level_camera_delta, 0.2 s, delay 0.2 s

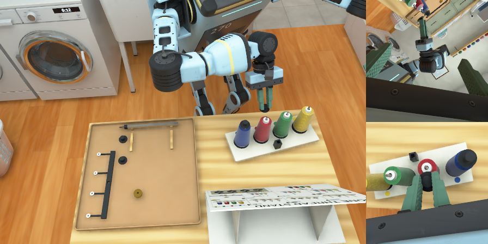R 229 825 612, 11 86 -50, -97 -2 -25, 17. L 540 690 644, -91 38 -15, -19 -73 -65, 110. Base. Camera 1008, -5 83 56, 100 6 0

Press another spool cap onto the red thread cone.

R502501490500500500483 L500500500 B500500500
